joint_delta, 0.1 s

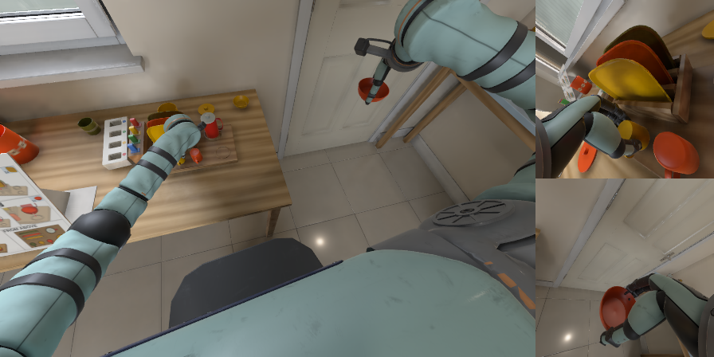R joints 26 89 -5 128 104 -125 130, 414 -410 342, 0 0 -100, 70 -72 0, 64, tips 13 0 105, 18 77 106, 3 76 105. L joints 51 11 -39 62 34 -111 126, 588 131 66, 1 2 -100, -65 -76 -2, 29, tips 13 -18 104, 18 -59 105, 4 -60 105. Torso joints 253. Base. Camera 117 -25 650, 42 -18 -89, -33 -94 4

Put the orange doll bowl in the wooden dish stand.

R500500500500500500500485t500508501i500497500m500497501 L501497493484493520498486t502487497i499507499m500505498 B500500500
